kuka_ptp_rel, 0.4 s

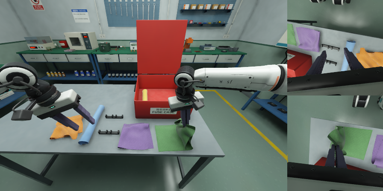R joints 106 33 -108 99 -84 92 -118, 465 -209 924, 0 -26 -97, -1 97 -26, 4. L joints 113 70 -105 117 -78 77 -118, 427 265 963, 14 -22 -96, -27 93 -25, 64. Torso joints 333. Base. Head 0 36. Camera 158 0 1317, 81 0 -59, 0 -100 0

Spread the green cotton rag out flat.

R: PTP_REL {A1 -0.64, A2 -7.97, A3 -1.89, A4 -3.49, A5 0.43, A6 0.85, A7 3.70}
R: GRIP(1.9)
L: PTP_REL {A1 -0.39, A2 3.08, A3 0.83, A4 -3.75, A5 0.70, A6 2.98, A7 -15.11}
L: GRIP(70.0)
